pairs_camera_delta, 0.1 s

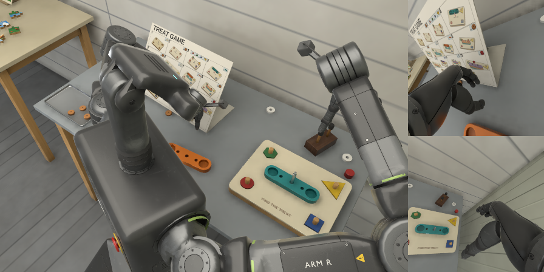R 317 -42 766, -1 65 76, 85 -39 35, 96, tips 15 -12 123, 21 106 124, 4 106 125, -13 107 122, -28 104 102. L -26 -56 1260, -1 65 76, 3 76 -65, 39, tips 15 -20 124, 24 -74 125, 6 -74 125, -10 -40 66, -21 -39 60. Base. Camera 1010, 1 -65 -76

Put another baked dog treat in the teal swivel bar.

R: position x=+0 y=+0 z=+0 | L: position x=-30 y=-19 z=+21 rotation rx=+0.3 ry=-6.3 rz=-7.2 grip=-1 thumb thumb_x=+0 thumb_y=+0 thumb_z=+0 index index_x=+0 index_y=+0 index_z=+0 middle middle_x=+0 middle_y=+0 middle_z=+0 ring ring_x=+0 ring_y=+0 ring_z=-1 little little_x=+1 little_y=+0 little_z=-1 | base forward=+0 left=+0 turn_left=+0.0
